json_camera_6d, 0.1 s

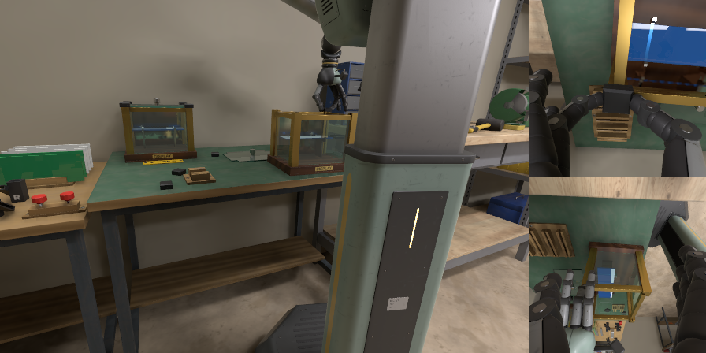R 435 -345 1020, -30 94 14, 51 28 -82, 126, tips 0 -75 145, 23 74 147, 0 74 147, -23 74 147. L 244 -274 1044, -2 95 31, -93 9 -34, 24, tips 0 21 143, 23 -77 145, 0 -21 145, -23 -77 145. Base. Camera 1027, 3 -96 -29
{"right": {"position": [0.435, -0.345, 1.020], "rotation": [0.809, 0.174, 0.562, 0.507, 0.279, -0.816], "gripper": 0.126, "thumb": [0.000, -0.075, 0.145], "index": [0.023, 0.074, 0.147], "middle": [0.000, 0.074, 0.147], "ring": [-0.023, 0.074, 0.147]}, "left": {"position": [0.244, -0.274, 1.044], "rotation": [0.356, 0.296, -0.886, -0.934, 0.093, -0.344], "gripper": 0.024, "thumb": [0.000, 0.021, 0.143], "index": [0.023, -0.077, 0.145], "middle": [0.000, -0.021, 0.145], "ring": [-0.023, -0.077, 0.145]}, "base": [0.000, 0.000, 0.000]}

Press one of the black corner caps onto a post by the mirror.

{"right": {"position": [0.435, -0.344, 1.019], "rotation": [0.809, 0.174, 0.562, 0.507, 0.278, -0.816], "gripper": 0.126, "thumb": [0.000, -0.075, 0.145], "index": [0.023, 0.074, 0.147], "middle": [0.000, 0.074, 0.147], "ring": [-0.023, 0.074, 0.147]}, "left": {"position": [0.242, -0.260, 1.046], "rotation": [0.356, 0.294, -0.887, -0.934, 0.091, -0.345], "gripper": 0.010, "thumb": [0.000, -0.011, 0.127], "index": [0.023, -0.077, 0.145], "middle": [0.000, 0.027, 0.114], "ring": [-0.023, -0.078, 0.145]}, "base": [0.000, 0.000, 0.000]}
